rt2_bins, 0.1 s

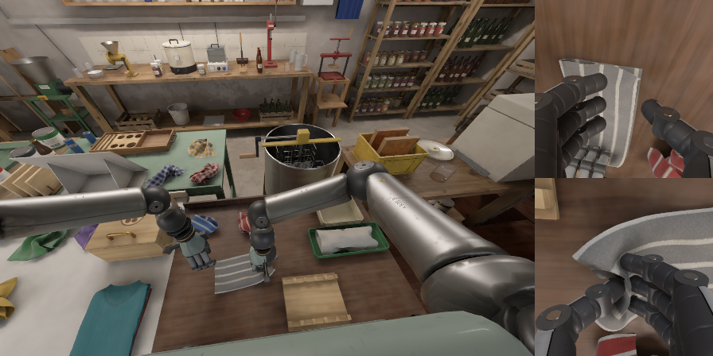R 372 -20 44, 0 0 -100, -12 99 0, 1, tips 0 -8 142, 23 6 145, 0 11 146, -23 8 145. L 401 187 91, -14 -22 -96, 98 12 -17, 32, tips 0 26 145, 23 -24 147, 0 -24 146, -23 -24 147. Base. Camera 135 -7 775, 68 -8 -73, -11 -99 0

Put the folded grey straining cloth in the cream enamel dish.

0 128 129 135 127 127 127 255 128 128 128 128 128 128 128 128 128 128 128 128 128 128 128 128 128 128 190 128 128 128 128 128 128 128 128 128 128 128 128 128 128 128
